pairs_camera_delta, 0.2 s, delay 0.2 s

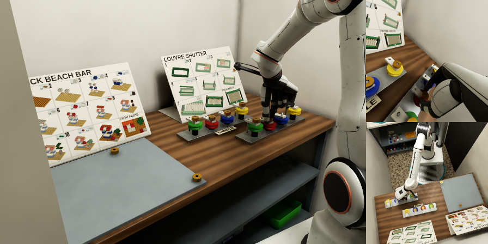R 338 -23 1103, 0 91 42, 66 -32 68, 15, tips 19 41 177, 24 91 178, 9 63 99, -14 59 89, -31 58 80. Base. Camera 1330, -1 -91 -41

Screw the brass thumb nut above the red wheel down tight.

position x=+0 y=+0 z=+0 grip=-15 thumb thumb_x=-15 thumb_y=+12 thumb_z=+0 index index_x=+16 index_y=-12 index_z=+0 middle middle_x=+0 middle_y=+0 middle_z=+0 ring ring_x=+0 ring_y=+0 ring_z=+0 little little_x=+0 little_y=+0 little_z=+0 | base forward=+0 left=+0 turn_left=+0.0
